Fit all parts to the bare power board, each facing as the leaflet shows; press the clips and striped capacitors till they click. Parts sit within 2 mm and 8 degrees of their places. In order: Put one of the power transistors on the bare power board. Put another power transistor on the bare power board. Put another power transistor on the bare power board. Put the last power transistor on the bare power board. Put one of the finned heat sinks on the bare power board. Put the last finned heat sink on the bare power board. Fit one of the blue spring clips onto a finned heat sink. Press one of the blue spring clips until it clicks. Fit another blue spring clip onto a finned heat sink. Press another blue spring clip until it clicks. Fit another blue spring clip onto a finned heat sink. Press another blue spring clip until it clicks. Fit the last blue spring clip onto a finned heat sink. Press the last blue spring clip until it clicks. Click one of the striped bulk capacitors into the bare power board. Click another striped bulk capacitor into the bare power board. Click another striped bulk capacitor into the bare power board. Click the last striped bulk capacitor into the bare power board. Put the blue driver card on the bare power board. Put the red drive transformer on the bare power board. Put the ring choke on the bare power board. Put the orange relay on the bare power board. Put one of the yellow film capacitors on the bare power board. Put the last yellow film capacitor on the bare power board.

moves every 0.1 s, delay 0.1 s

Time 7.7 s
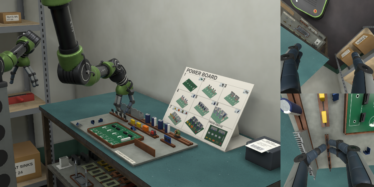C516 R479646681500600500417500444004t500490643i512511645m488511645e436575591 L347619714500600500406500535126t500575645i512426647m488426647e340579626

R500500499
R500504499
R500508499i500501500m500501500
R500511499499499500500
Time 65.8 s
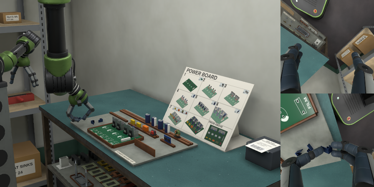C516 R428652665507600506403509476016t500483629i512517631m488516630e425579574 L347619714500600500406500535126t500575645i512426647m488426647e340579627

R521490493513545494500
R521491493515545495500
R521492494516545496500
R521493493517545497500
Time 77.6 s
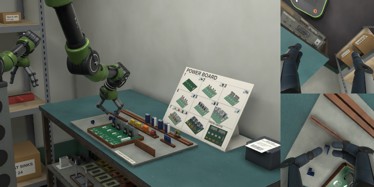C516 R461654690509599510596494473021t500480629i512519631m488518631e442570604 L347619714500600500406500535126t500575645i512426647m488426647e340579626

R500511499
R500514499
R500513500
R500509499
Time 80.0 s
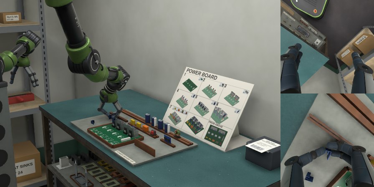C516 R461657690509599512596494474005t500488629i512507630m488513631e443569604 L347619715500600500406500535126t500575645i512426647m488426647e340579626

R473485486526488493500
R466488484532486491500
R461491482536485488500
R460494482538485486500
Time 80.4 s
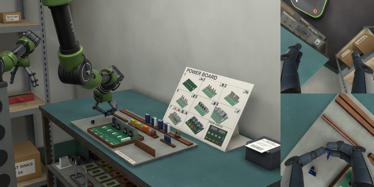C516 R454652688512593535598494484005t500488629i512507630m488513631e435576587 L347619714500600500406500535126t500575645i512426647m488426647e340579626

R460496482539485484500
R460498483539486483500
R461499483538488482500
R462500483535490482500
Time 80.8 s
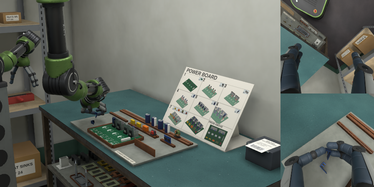C516 R442650684516568571598482495005t500488629i512507630m488513631e427579566 L347619714500600500406500535126t500575645i512426647m488426647e340579627

R465502484531493482500
R470503485526495485500
R476506488520496487500
R484508491514497491500
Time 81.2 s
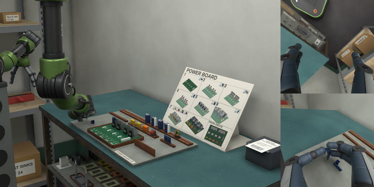C516 R430649680518536592594466495005t500488629i512507630m488513631e425579555 L347619714500600500406500535126t500575645i512426647m488426647e340579627

R491511495
R496511497
R499509499
R499506498
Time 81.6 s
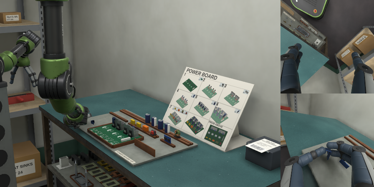C516 R426652678518524595591460493005t500488629i512507630m488513631e426579556 L347619714500600500406500535126t500575645i512426647m488426647e340579627

R499503496
R498503494500500500500
R499503493
R499503494
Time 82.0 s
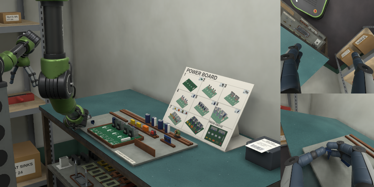C516 R426654678518523596591460493005t500488629i512507630m488513631e426579556 L347619714500600500406500535126t500575645i512426647m488426647e340579627

hold
hold
hold
Rt500501500
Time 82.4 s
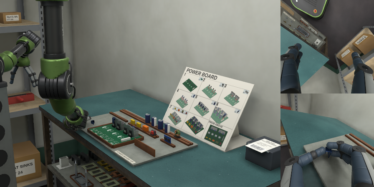C516 R426654676518523596591460493005t500488629i512507630m488513631e426579556 L347619714500600500406500535126t500575645i512426647m488426647e340579627

Rm500499499
Rt500499500i500501500m500501500
Rt500498500i500503500m500502500
Rt500496500i500504500m500503500
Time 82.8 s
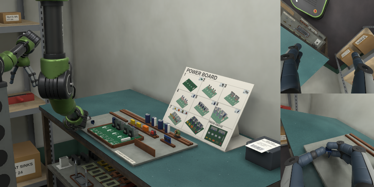C516 R426654676518523596591460493006t500488629i512507630m488514631e426579556 L347619714500600500406500535126t500575645i512426647m488426647e340579627

Rt500495500i500505500m500504500
Rt500493500i500511501m500506500
Rm500504500
Rm500502499
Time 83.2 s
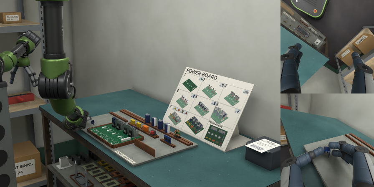C516 R426655676518523596591460493016t500482630i512513630m488518631e426579556 L347619714500600500406500535126t500575645i512426647m488426647e340579627

Ri500503500
hold
hold
R499494493
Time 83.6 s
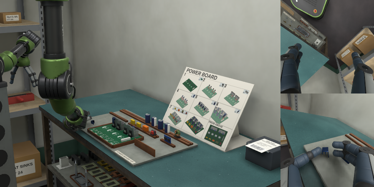C516 R426654676518523596591460493024t500479630i512520631m488520631e426579556 L347619714500600500406500535126t500575645i512426647m488426647e340579627

R497489488500500499500
R497488487496498494500
R497490490491496488500
R498493495487494482500
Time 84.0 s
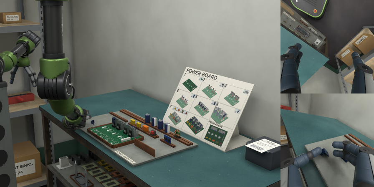C516 R425652674518524595591458494024t500479630i512520631m488520630e425579552 L347619714500600500406500535126t500575645i512426647m488426647e340579627

R499494497484492479500
R500494499481490475500t500497500i500503500m500503500
R502494499477487471500
R503495499475485468500
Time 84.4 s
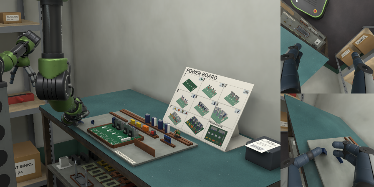C516 R424651673515535592580441509025t500478630i512520631m488520630e426578548 L347619714500600500406500535126t500575645i512426647m488426647e340579627

R504494499474482467500
R504494499474480467500
R503495500474479469500
R502497500474477471500
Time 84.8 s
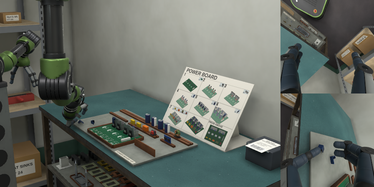C516 R424649672513554583552425540030t500476630i512523631m488523631e427578551 L347619714500600500406500535126t500575645i512426647m488426647e340579627

R501498502474474472500
R500500502474472474500
R499501503474469475500
R498501503474468477500
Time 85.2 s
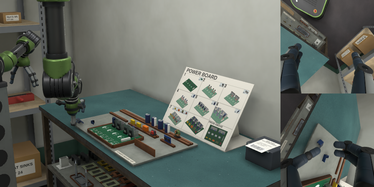C516 R425649673512571570513429569030t500476630i512523631m488523631e427579562 L347619714500600500406500535126t500575645i512426647m488426647e340579627

R498501503474466479500
R498501503475465481500
R499501502475464483500
R499501502476463485500
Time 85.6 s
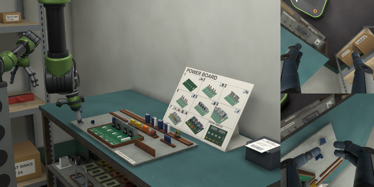C516 R425650673509585552471452583030t500476630i512523631m488523631e425579575 L347619714500600500406500535126t500575645i512426647m488426647e340579627

R499501503477462487500
R499502503477461489500
R499502503478460491500
R500502503478461494500
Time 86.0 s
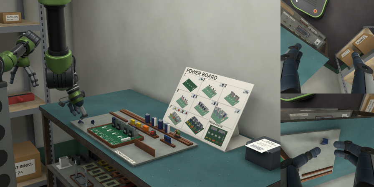C516 R424651674505595532433480571030t500476630i512523631m488523631e423577585 L347619714500600500406500535126t500575645i512426647m488426647e340579627

R500502502480462496500
R500502502482465498500
R500502501485470499500
R500503500489477500500
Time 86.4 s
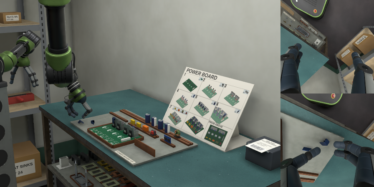C516 R424652675501599511408497540030t500476630i512523631m488523631e422575593 L347619715500600500406500535126t500575645i512426647m488426647e340579627

R500505499492484500500
R500506499
hold
hold
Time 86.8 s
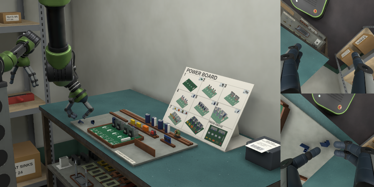C516 R424654675500600500402500520030t500476630i512523631m488523631e421574596 L347619714500600500406500535126t500575645i512426647m488426647e340579627

R500500499500499500500
hold
hold
hold
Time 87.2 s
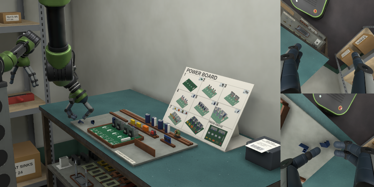C516 R424654675500600500402500518030t500476630i512523631m488523631e421574597 L347619714500600500406500535126t500575645i512426647m488426647e340579627

R501503498500493500500
R502507497500486500500
R503511495500480500500
R503511495500479500500
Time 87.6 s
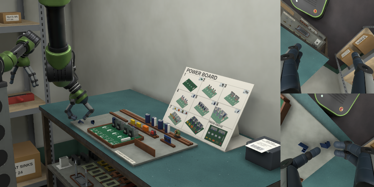C516 R424656675500600500400500510030t500476630i512523631m488523631e421574596 L347619715500600500406500535126t500575645i512426647m488426647e340579627

R503510496501484500500
R501508497
R500505499
R500503499
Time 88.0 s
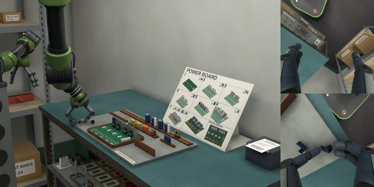C516 R425659674500600500400500493030t500476630i512523631m488523631e422575592 L347619714500600500406500535126t500575645i512426647m488426647e340579627

hold
Rt500504500i500495500m500496500
Rt500505500m500495500
Ri500495500m500495500
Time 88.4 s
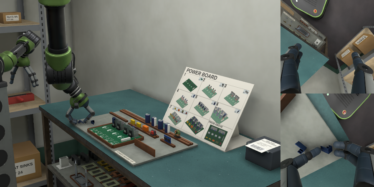C516 R425659674500600500400500493026t500478629i512521631m488521631e422575592 L347619714500600500406500535126t500575645i512426647m488426647e340579627

Rt500505500i500495500m500495500
Rt500505500i500496500m500495500
Rt500502499i500498499m500499499
Rt500502498i500498498m500499499
hold
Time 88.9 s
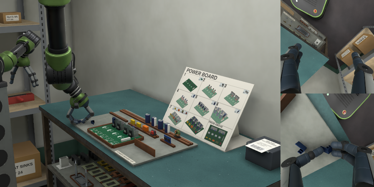C516 R425659674500600500400500493017t500483629i512517631m488516631e422575592 L347619714500600500406500535126t500575645i512426647m488426647e340579627

Rt500504499i500496499m500497500
hold
hold
Rm500498499
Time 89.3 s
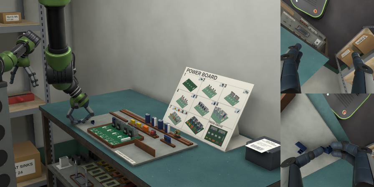C516 R425659674500600500400500493016t500483629i512516631m488516631e422575592 L347619714500600500406500535126t500575645i512426647m488426647e340579627

hold
hold
hold
hold
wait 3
